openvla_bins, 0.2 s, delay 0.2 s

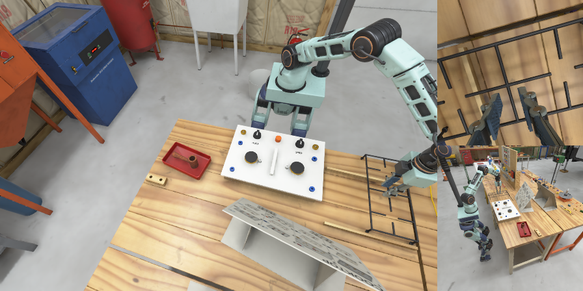R 635 161 792, 6 56 83, -30 80 -52, 30. Base. Camera 1717, -6 -56 -82

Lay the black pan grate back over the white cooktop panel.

128 130 130 128 128 128 55 128 128 128
